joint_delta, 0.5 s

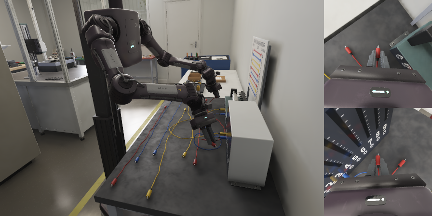R joints 36 32 -61 82 -38 -76 133, 564 -227 79, 44 -43 -79, -69 -72 0, 13. L joints 23 38 -29 76 -38 -65 108, 576 389 79, 33 38 -86, 75 -66 0, 13. Torso joints 910. Base. Camera 574 -964 551, -28 88 -39, 96 28 -5

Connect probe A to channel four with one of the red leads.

R570541352567556600421487 L477580435587497624420487 B500500500
